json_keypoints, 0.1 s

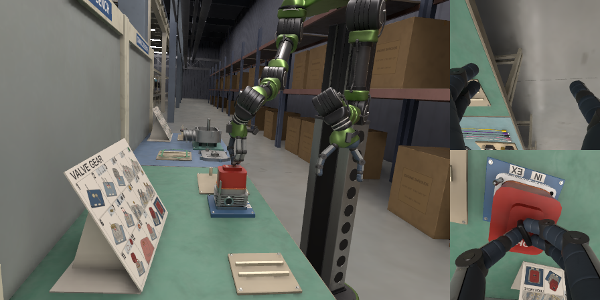R 552 123 188, 6 5 -100, 0 100 5, 2, tips 0 -10 144, 12 6 145, -12 13 146. L 333 418 201, 17 13 -98, -84 54 -7, 111, tips 0 65 146, 12 -63 147, -12 -63 147. Base. Camera 1092 1058 437, -46 -87 -19, -89 46 6
{"right": {"points": [545.1, 117.4, 307.8, 551.8, 111.7, 187.6, 551.8, 134.1, 188.6], "thumb": [0.0, -10.2, 144.3], "index": [11.5, 5.9, 145.0], "middle": [-11.5, 12.7, 146.3]}, "left": {"points": [313.4, 402.4, 317.8, 278.4, 453.3, 195.8, 388.6, 382.7, 205.2], "thumb": [0.0, 65.1, 145.6], "index": [11.5, -63.0, 147.1], "middle": [-11.5, -63.4, 146.8]}, "base": [0.0, 0.0, 0.000]}

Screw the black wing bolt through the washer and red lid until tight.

{"right": {"points": [543.0, 116.5, 308.2, 546.9, 114.5, 187.8, 558.3, 131.0, 189.6], "thumb": [0.0, 13.0, 132.1], "index": [11.5, -9.6, 137.2], "middle": [-11.5, -9.0, 136.0]}, "left": {"points": [313.8, 402.7, 317.6, 278.7, 453.5, 195.6, 388.9, 382.9, 205.0], "thumb": [0.0, 64.6, 145.6], "index": [11.5, -63.3, 147.0], "middle": [-11.5, -63.7, 146.8]}, "base": [0.1, 0.1, 0.000]}
